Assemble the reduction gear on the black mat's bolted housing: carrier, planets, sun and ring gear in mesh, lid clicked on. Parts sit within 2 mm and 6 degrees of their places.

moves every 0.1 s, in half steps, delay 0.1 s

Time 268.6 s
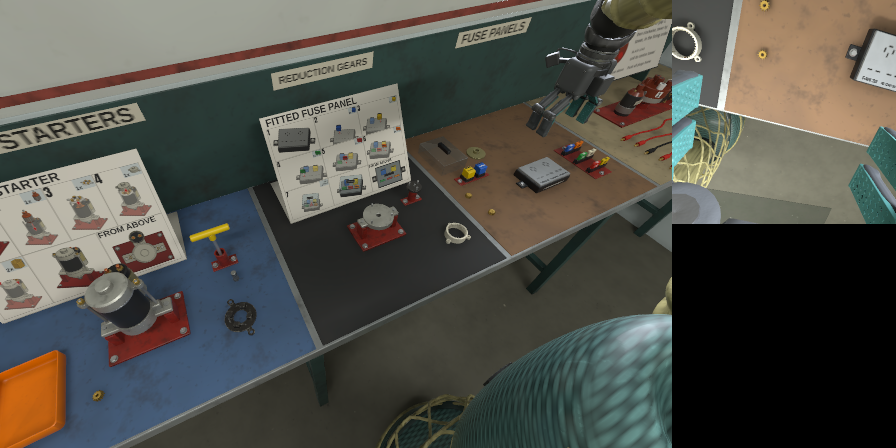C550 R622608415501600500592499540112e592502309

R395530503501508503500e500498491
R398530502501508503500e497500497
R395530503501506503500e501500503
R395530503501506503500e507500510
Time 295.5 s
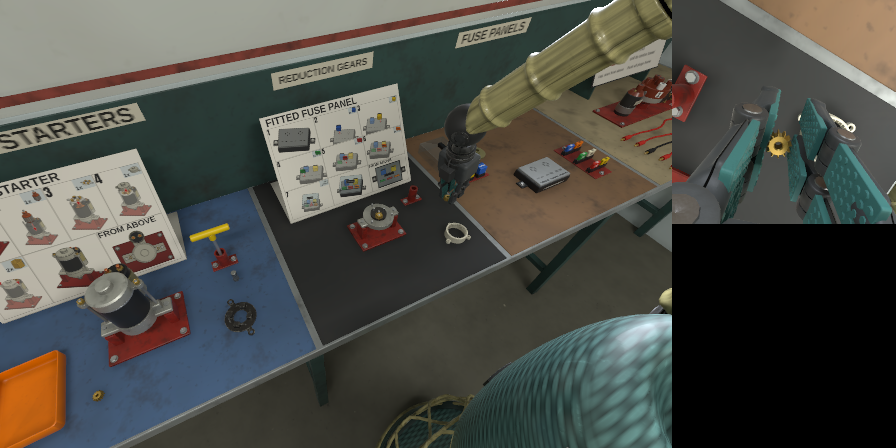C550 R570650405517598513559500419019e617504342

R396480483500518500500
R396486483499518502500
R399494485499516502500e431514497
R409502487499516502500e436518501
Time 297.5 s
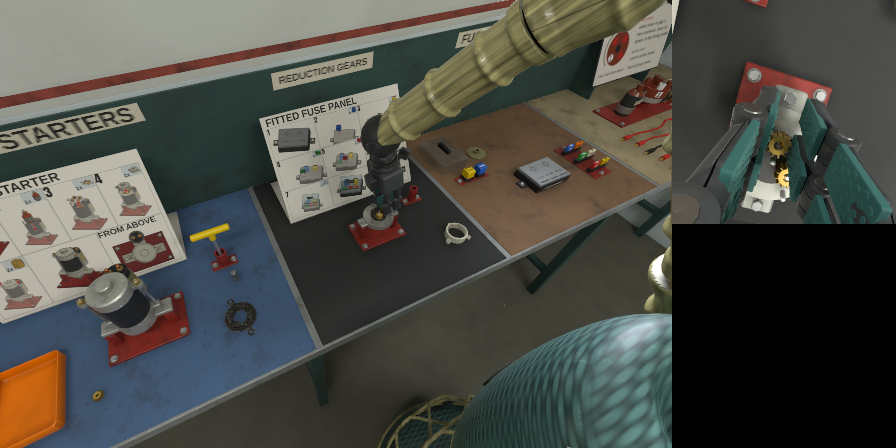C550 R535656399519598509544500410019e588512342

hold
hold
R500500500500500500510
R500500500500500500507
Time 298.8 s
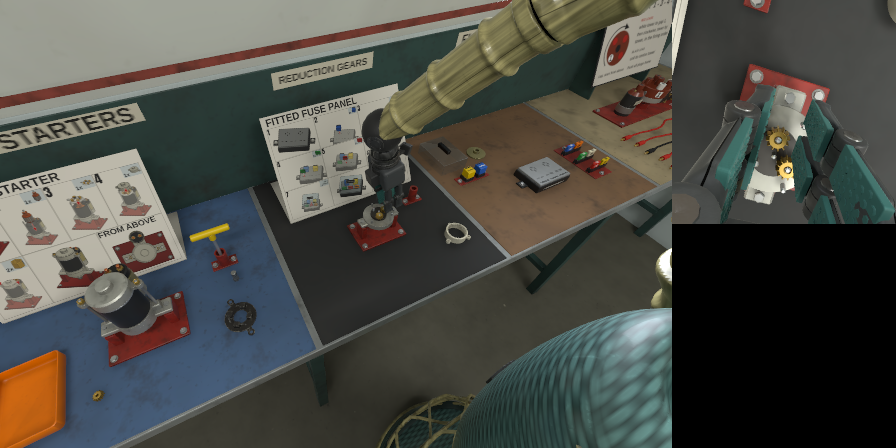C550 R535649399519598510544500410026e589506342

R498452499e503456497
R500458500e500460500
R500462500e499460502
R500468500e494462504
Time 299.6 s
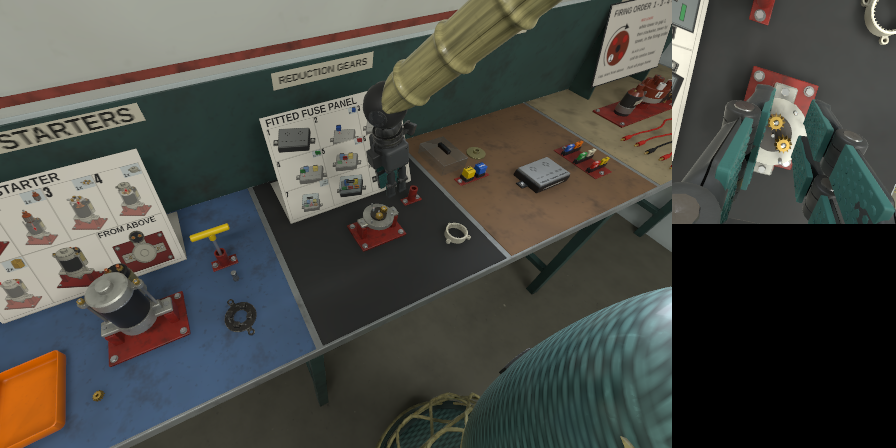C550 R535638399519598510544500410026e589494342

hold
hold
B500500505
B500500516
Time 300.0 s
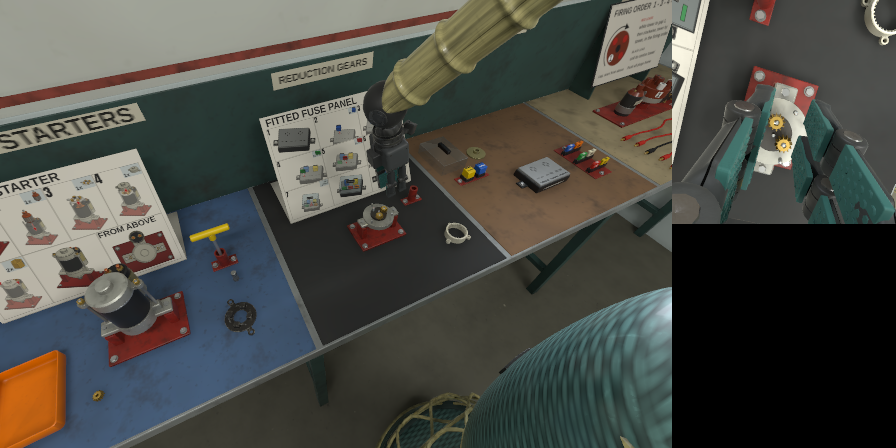C550 R533637398519598510545500411026e588494342

B500500529
R496500498 B500500542
R496500498 B500500553
R496498498 B500500562
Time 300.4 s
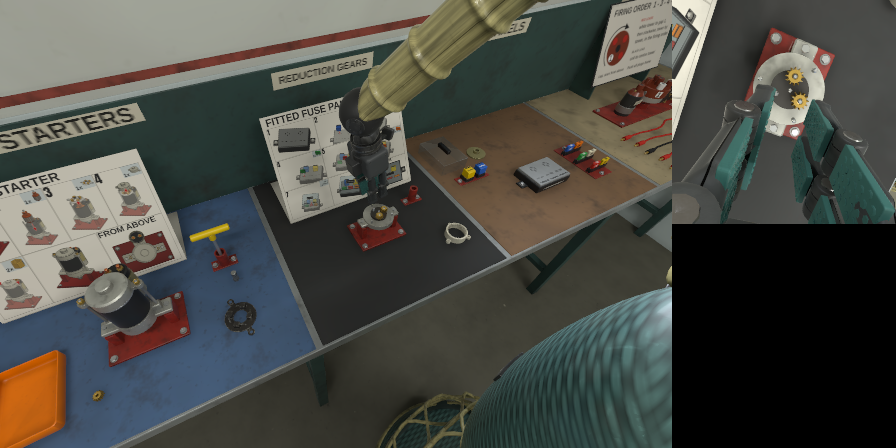C550 R516638390517598512555500417026e577494340

B500500569
R499500497500498500500 B500500572
R499500497 B500500574
B500500574
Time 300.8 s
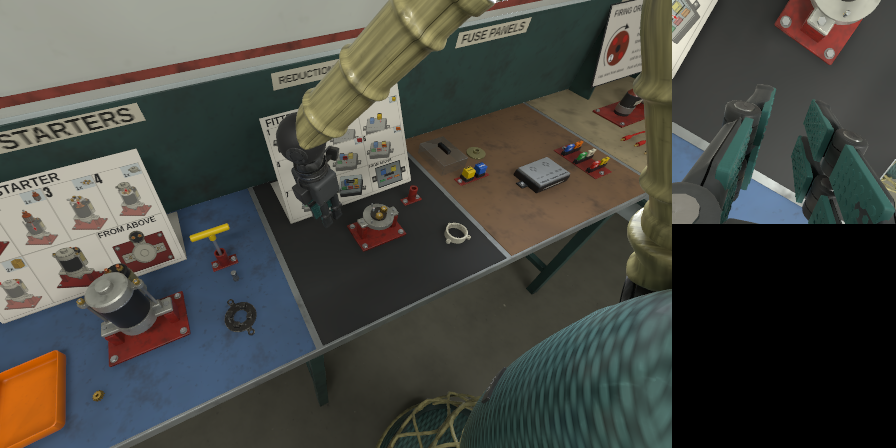C550 R484637366514598516574500433026e558494334

B500500571
B500500565
B500500557
B500500546
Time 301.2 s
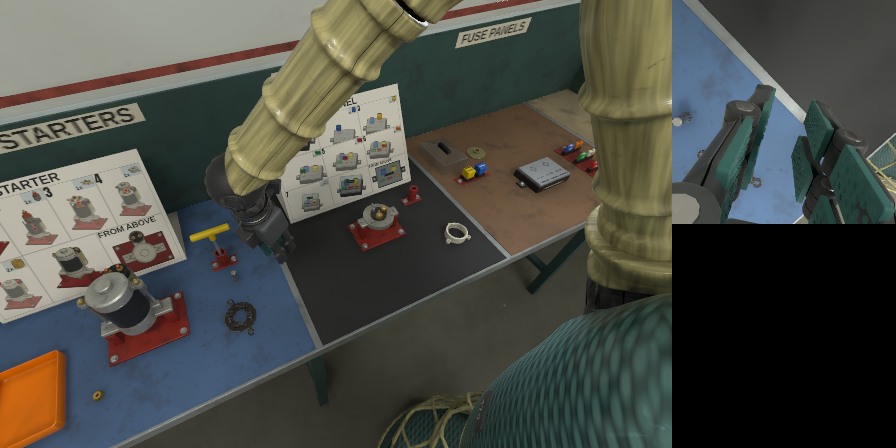C550 R465637345511598518585500447026e541494324

R501500503 B500500534
R503500503 B500500521
hold
R503498503500502500500
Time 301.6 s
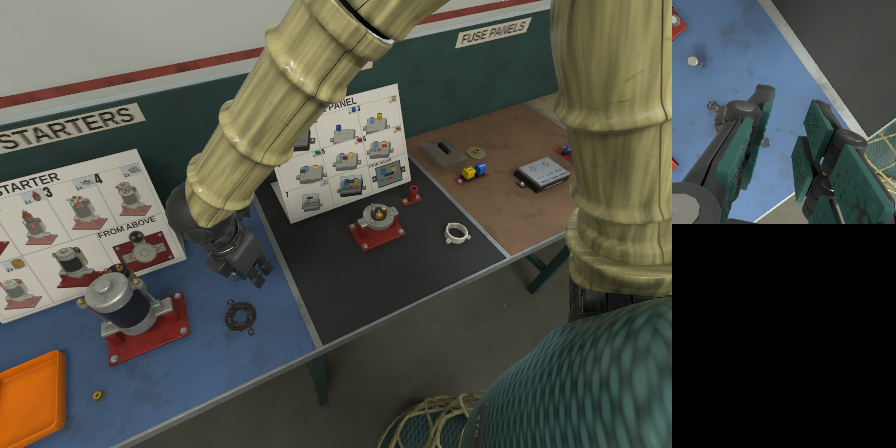C550 R459638336510598519588500453026e536494320

hold
hold
R499500497500500500520
R490504489500498500500
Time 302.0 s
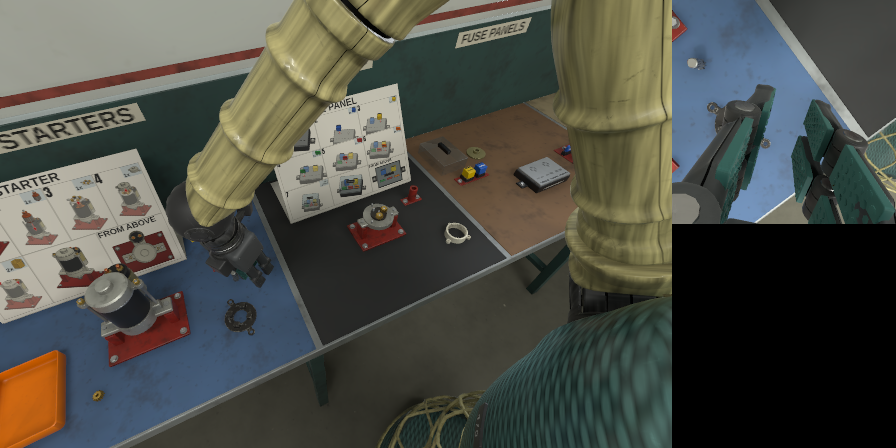C550 R459637336510598519588500452027e536494320

R477510478500494500500
R462516463500488500500
R451522449500484500500e460524482
R440526439500482500500e452530480
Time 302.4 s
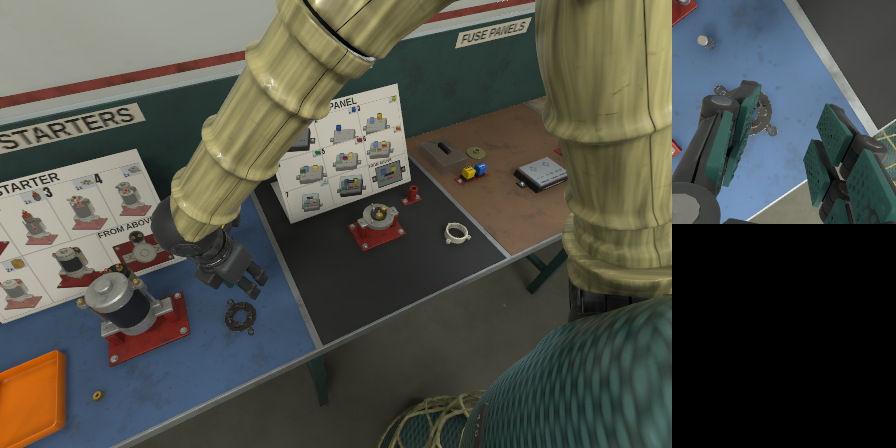C550 R452641328509598520591500459046e530498317

R433528434500482500500e448534474
R429530428500480500500e447538471
R431530429499480502500e449540472
R430530431499480502500e451542473
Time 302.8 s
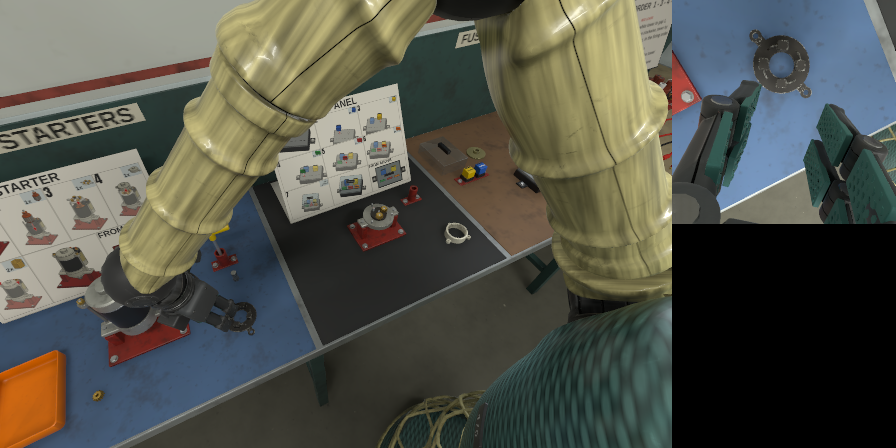C550 R437647313506598521596500473046e519506311

R430530433499480502500e451546493
R426530435499480502500e448552509
R422528445500480500500e446558522
R416528453500478500500e443566524
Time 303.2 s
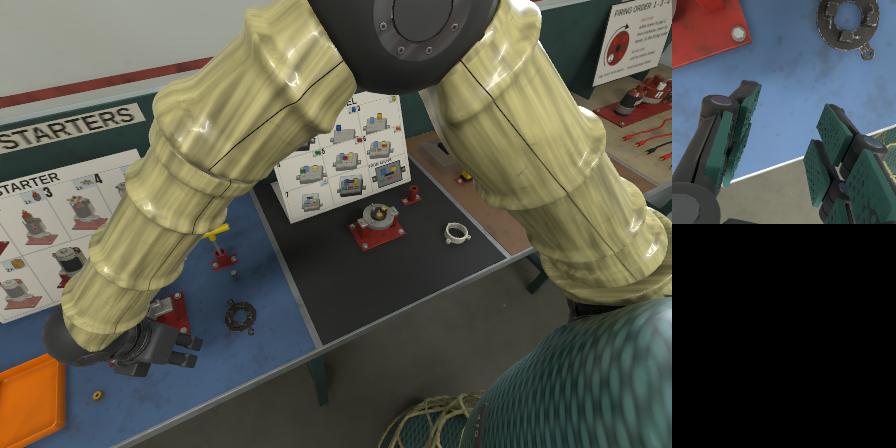C550 R422653299503598522599499487046e507518311

R413530460499478502500e443570518
R408528471499480502500e444578527
R404526478499480502500e446584522
R403526486499480502500e450582504
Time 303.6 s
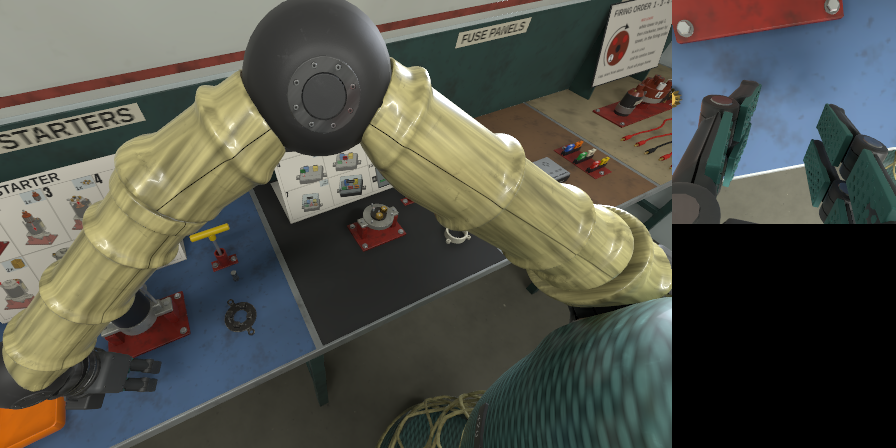C550 R399660290500598521600499505046e494535315

R407526488499480502500e453580492
R417522489499482502500e460576497
R430518490501486503500e466576511
R452512495501490503500e477556512
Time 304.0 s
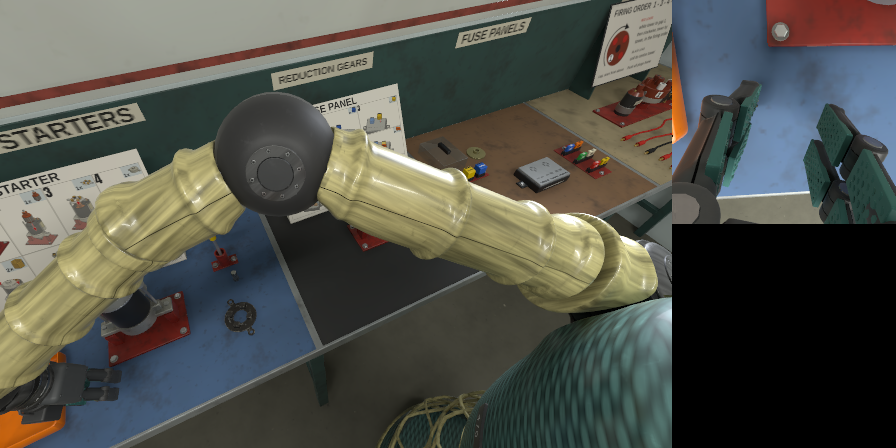C550 R382665287498598521599499517046e485553315

R470508499501494503500
R487502499501496503500
hold
hold
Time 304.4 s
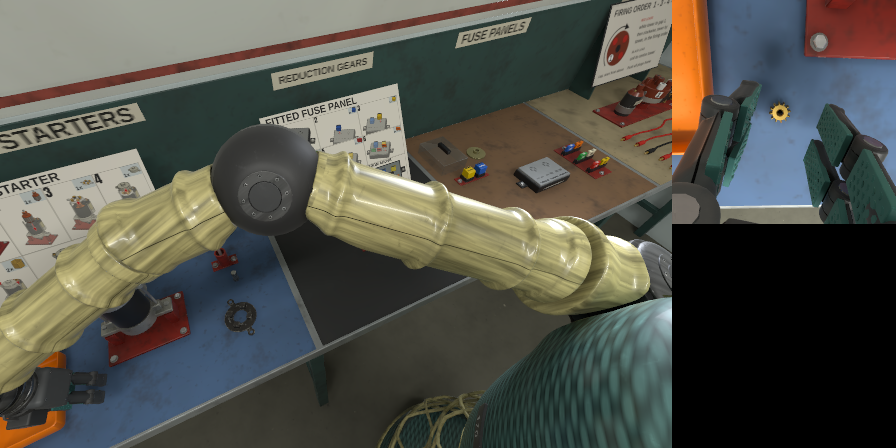C550 R380665287496598521598500519046e483557314

hold
R498506504500496500500
R497514507500492500500
R496524514500488500500
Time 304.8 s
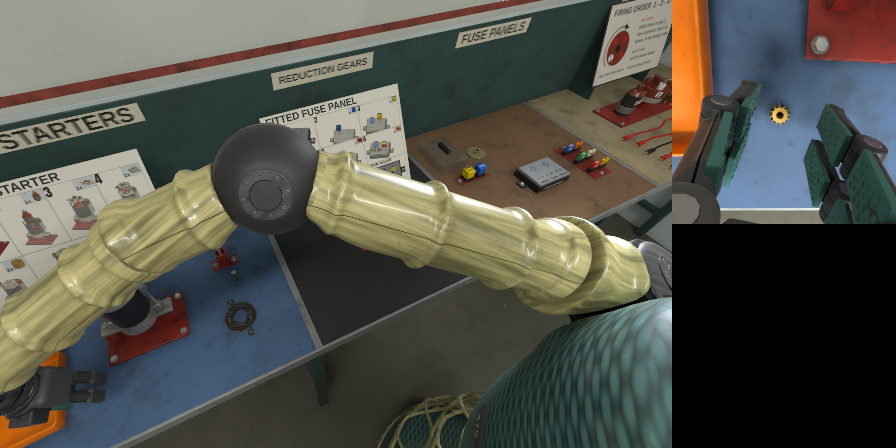C550 R379667288496598521598500522046e483558315

R495530515498486499500
R497530512498488499500
R496528509
R498522505
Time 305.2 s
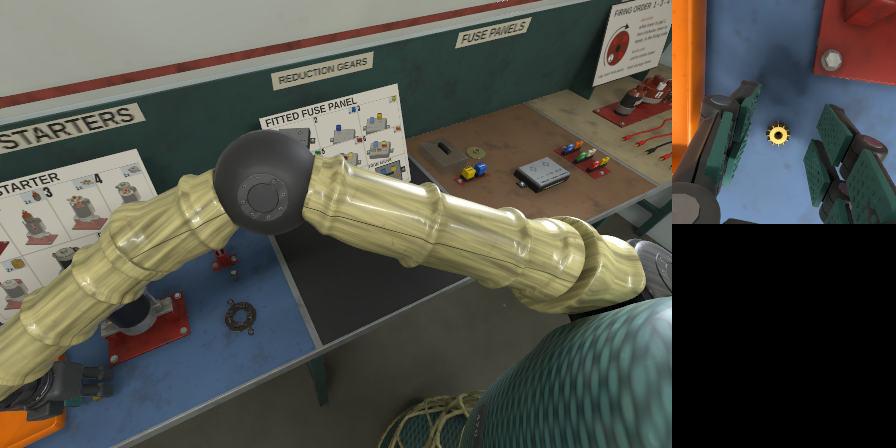C550 R378673291495598520596499530046e481562317

R498518504
hold
R502502501
hold
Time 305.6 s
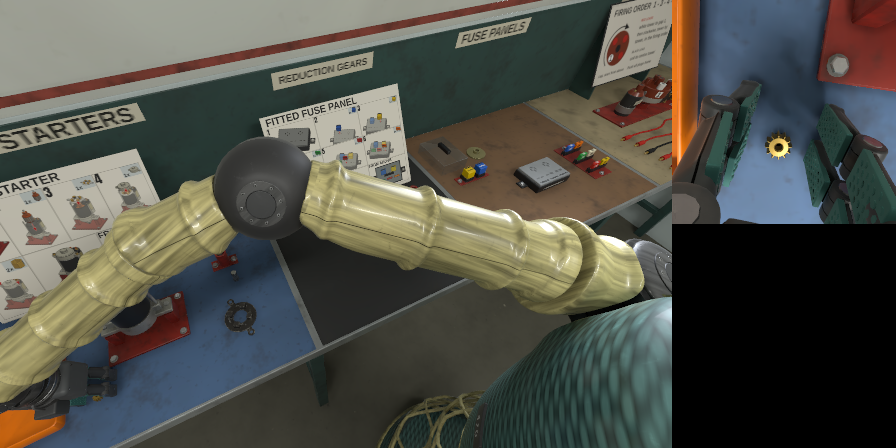C550 R378676291494598519596500530046e481563317

hold
R500500500502498501460
R500500500502498501460
R500500500500500500460
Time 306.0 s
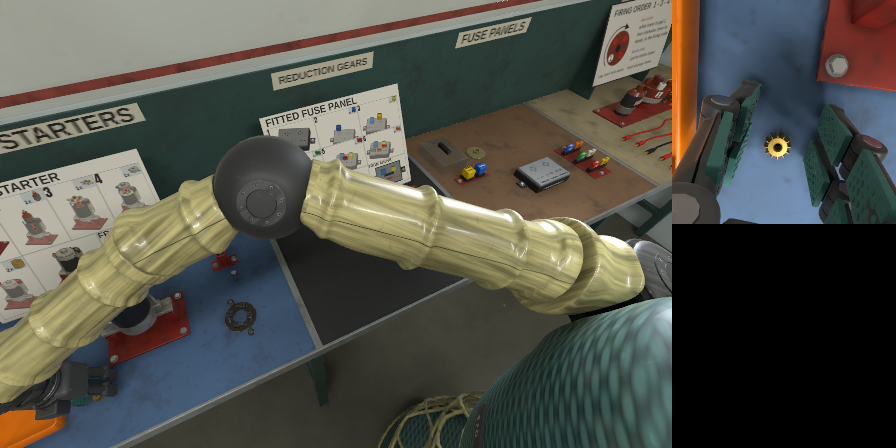C550 R378675291494598520595500530030e481562317

R500502500500502500470
R500502500500500500500
hold
R500498500
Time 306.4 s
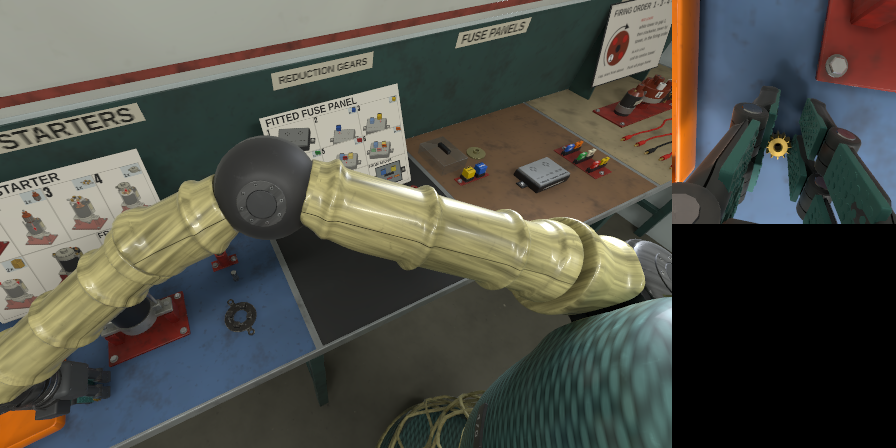C550 R378675291494598520595500530019e481563317

R500484500e503494508
R506468501
R528456506500498500500
R552456515500496500500
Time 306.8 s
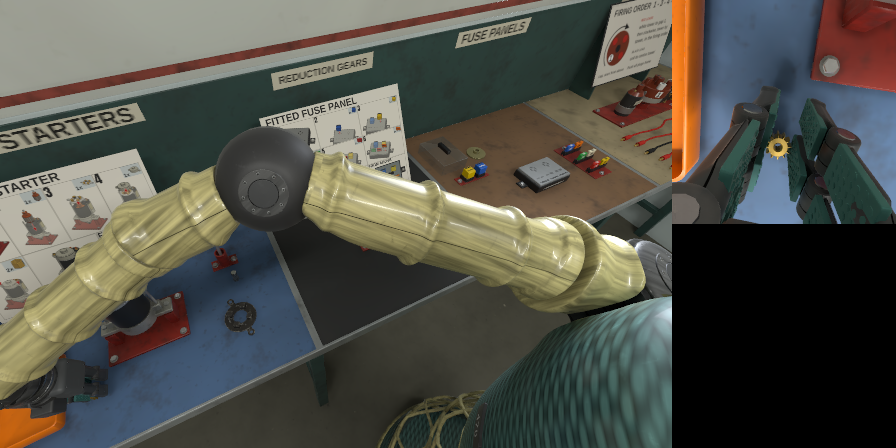C550 R380670292493598520595500531019e483557319

R575458523498494499500
R592464529499492497500e552414550
R599468530499490497500e556418550
R599468530499490497500e559422544
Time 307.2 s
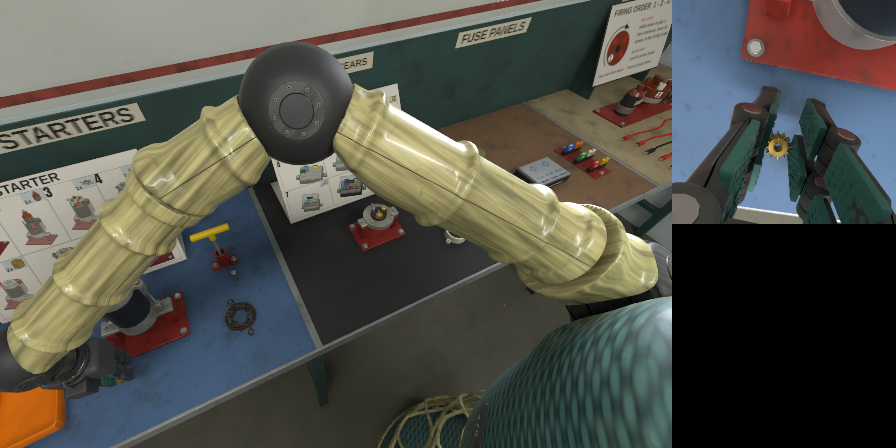C550 R399662298492598519593501537019e494538329

R599470530499490497500e561428544
R599470534501490498500e563432544
R599474543501492498500
R593478551499492497500
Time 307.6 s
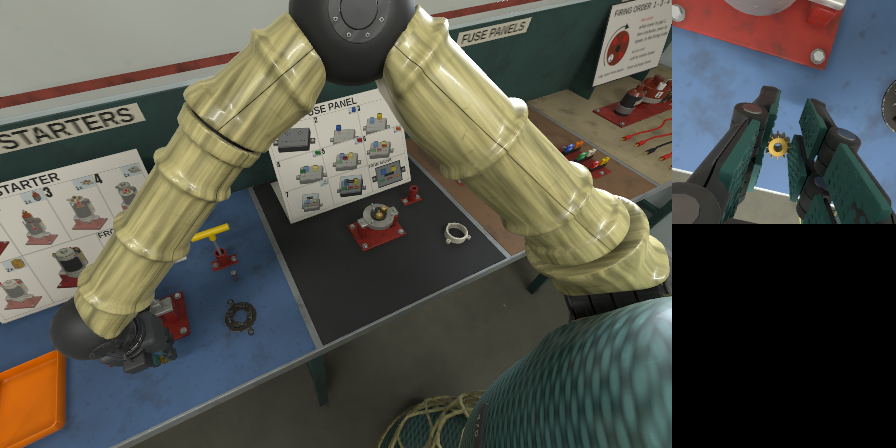C550 R420656307490598519590501544019e508522338

R589484556499490497500e565456554
R588488562499490497500e566462559
R586490568499490497500e566466557
R580490570501490498500e566470557
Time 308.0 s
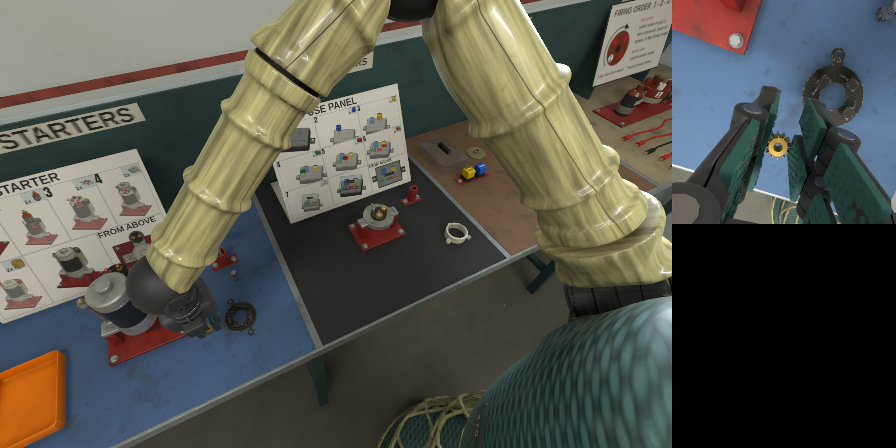C550 R438653321489598517586500550019e522513350

R582492571501492498500e569474556
R581494572500492500500e572476555
R581494572500490500500e574480554
R580492570501490498500e576482555
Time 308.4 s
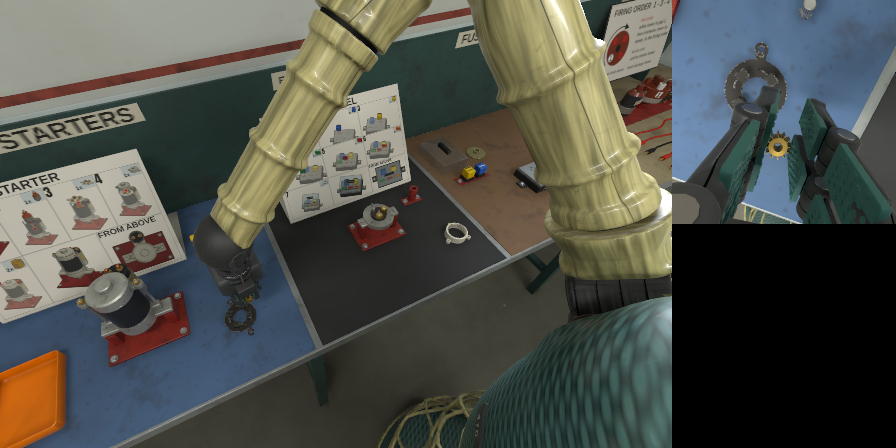C550 R456651337488598517582501557019e538508362

R580492570501492498500e579486554
R578492569501492498500e582488551
R580492570501490498500e586492553
R580492570501490498500e590496552
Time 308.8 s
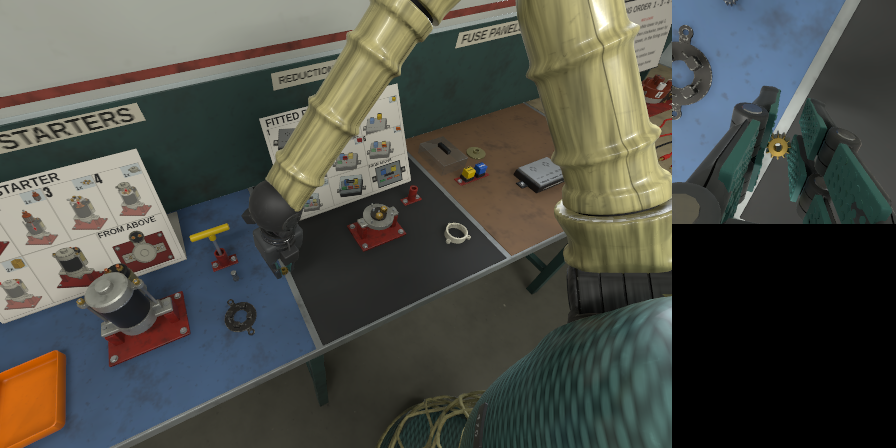C550 R473650353487598516578500563019e556505375

R580494570501492498500e594500550
R580494570501492498500e601504548
R580492570501490498500e606508546
R580492570501490498500e610512544
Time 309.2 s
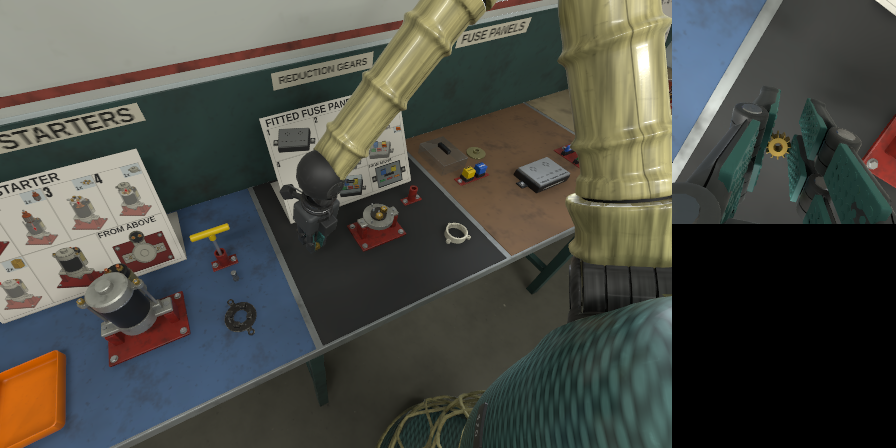C550 R492648371486598514572501569019e578506387

R580492570503492499500e613516541
R580492570503492499500
R579492572501490498500
R575492567501492498500e612528525
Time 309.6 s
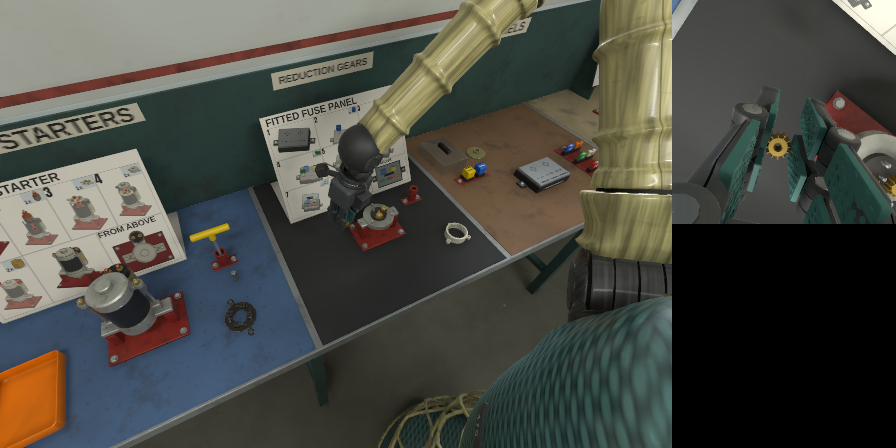C550 R509647386485598513567501574019e605511396

R552496546501496498500e577520515
R526498525503498499500e535508505
R511498514503498497500e516502499
R512498512
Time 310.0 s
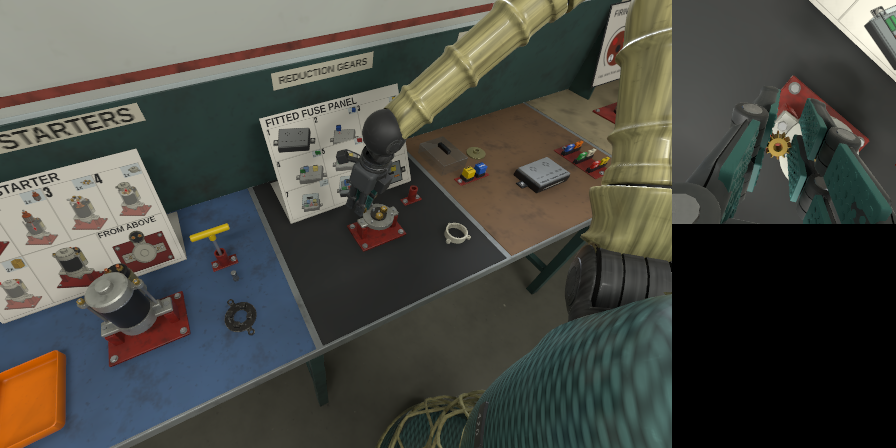C550 R515646392485598513565500576019e616515399

R517500512500498500500e503484484
R515502511498498499500e465442447
R511500509501498498500e437416416
R509496509e454438433
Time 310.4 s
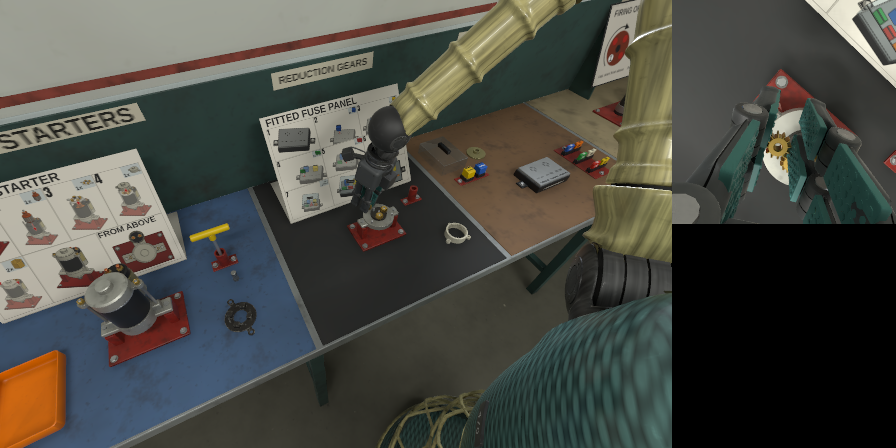C550 R518647395485598513564500576019e611505389

R511494509502498501500e482470463
R516502518e489482480
R520514524500496500500e494494493
R511512514e501502503
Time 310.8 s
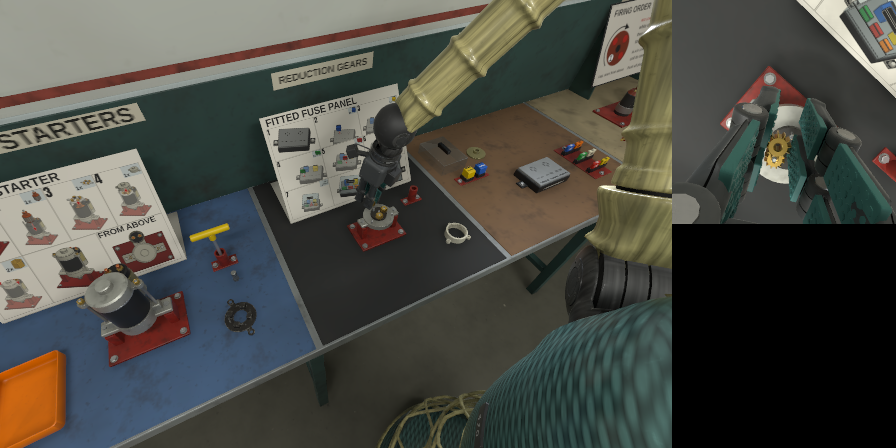C550 R522648399485598513563500578019e608500384

R504502502e502502501
R501498498500500500500e498498499
hold
R500500500
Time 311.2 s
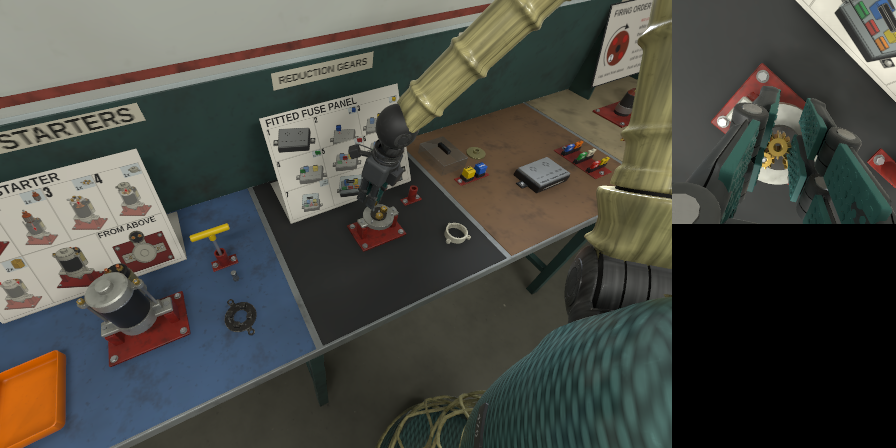C550 R522648399484598513563500578019e608500384

R502506501500498500500
R505516502500494500500
R505520504500494500500
R501518503
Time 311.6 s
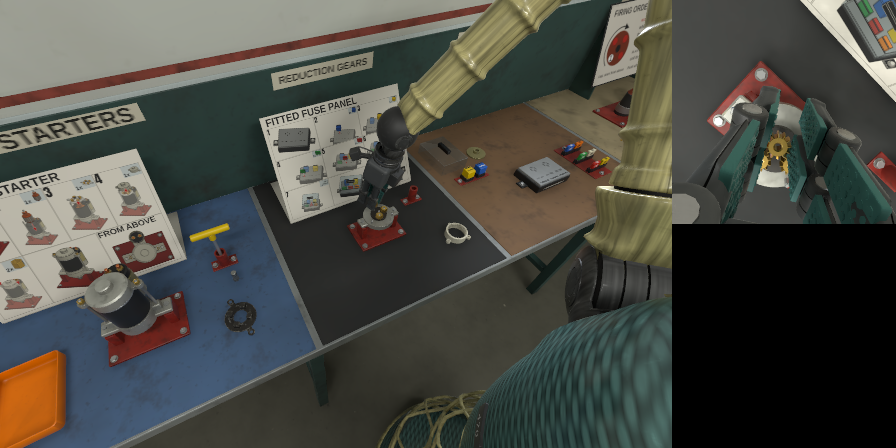C550 R523651400484598512560500580019e607502386

R501514498
R501512498
R500514500
R500516500
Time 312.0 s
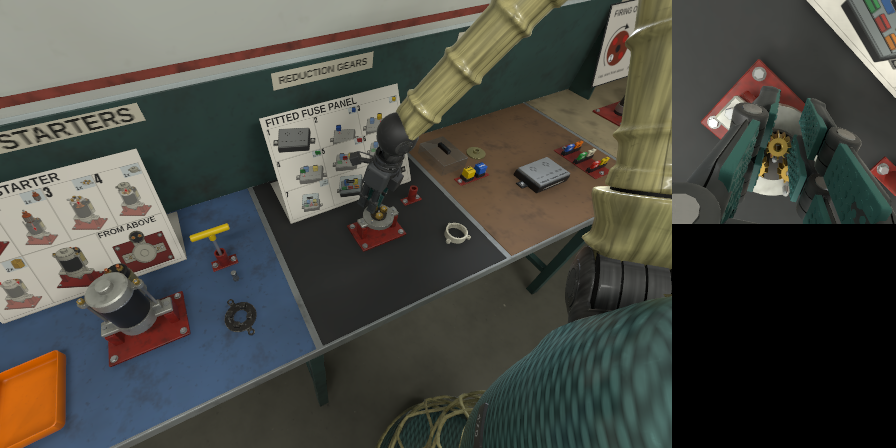C550 R523655400484598512560500580019e603502386

R500510500e496504505
Re505504504
hold
hold
